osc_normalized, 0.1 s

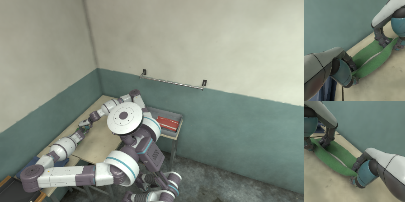R 768 -137 826, 12 2 -99, 95 29 13, 19, tips 22 38 153, 30 76 155, 6 77 154. L 741 40 828, 13 2 -99, -99 -1 -13, 22, tips 21 -35 154, 30 -77 155, 6 -78 155. Base. Camera -338 661 2093, 33 -73 -59, -91 -42 1

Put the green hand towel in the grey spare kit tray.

[0.000, 0.000, 0.000, 0.000, 0.000, 0.000, 0.96, 0.000, 0.000, 0.000, -0.003, -0.007, 0.000, 0.000, -0.013, 0.001, 0.000, 0.000, 0.000, 0.000, 0.000, 0.000, 0.94, -0.001, -0.009, 0.000, -0.001, 0.015, -0.001, 0.000, 0.021, 0.000, 0.000, 0.000, 0.000]
